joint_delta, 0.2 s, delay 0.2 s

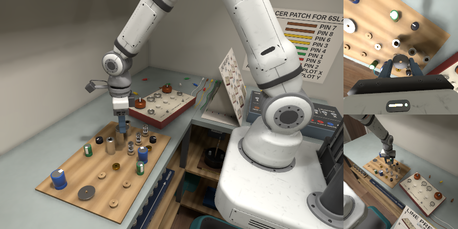R joints -7 29 115 0 36 -29, 531 62 121, 0 1 -100, 58 -81 0, 47. Torso joints 521. Base. Camera 174 556 537, 29 -80 -52, -93 -37 6

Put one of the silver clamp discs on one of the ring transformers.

R619489490494522386490
